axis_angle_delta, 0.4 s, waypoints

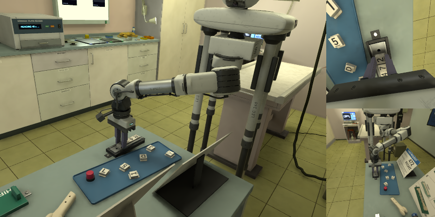R 697 -239 35, 1 0 -100, -16 -99 0, 25. Camera 1306 279 552, -80 -44 -41, -52 85 8

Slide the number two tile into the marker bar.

position: -0.3 0.1 0.0; rotation: 0.70 0.71 -0.08 0.2; gripper: 1.9
